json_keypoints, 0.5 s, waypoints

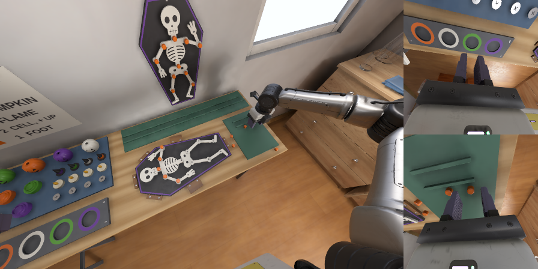R 497 -395 35, -1 0 -100, 8 -100 0, 40. L 358 481 179, 0 0 -100, 9 -100 0, 18. Camera 222 -21 589, 46 -16 -87, -32 -95 0
{"right": {"points": [497.6, -395.3, 155.4, 494.2, -365.4, 35.4, 499.2, -425.2, 35.4]}, "left": {"points": [358.0, 481.1, 298.9, 359.7, 462.2, 178.9, 356.2, 499.8, 178.9]}}

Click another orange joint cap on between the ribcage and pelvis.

{"right": {"points": [497.4, -395.7, 140.0, 494.8, -373.5, 20.1, 498.5, -417.8, 20.0]}, "left": {"points": [357.9, 481.0, 298.8, 359.7, 462.0, 178.9, 356.1, 499.7, 178.8]}}
